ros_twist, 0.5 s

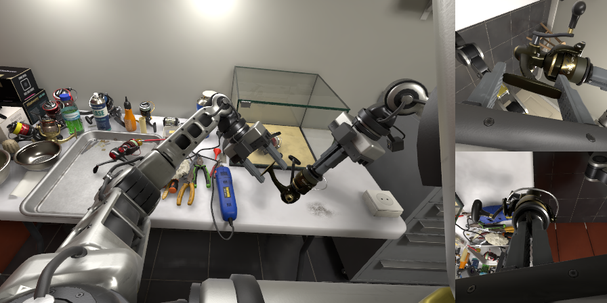R 444 -112 242, 4 42 -90, -98 -15 -12, 5. L 477 -11 188, -37 -71 -60, -13 -59 79, 63. Camera 36 144 579, 79 -7 -61, -1 -100 10

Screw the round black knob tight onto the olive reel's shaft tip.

right_twist: {linear: {x: 0.004, y: -0.002, z: -0.001}, angular: {x: 0.10, y: 0.89, z: -1.90}}
right_gripper: {position: 0.000}
left_twist: {linear: {x: 0.000, y: 0.000, z: 0.000}, angular: {x: 0.00, y: 0.00, z: 0.00}}
left_gripper: {position: 0.053}
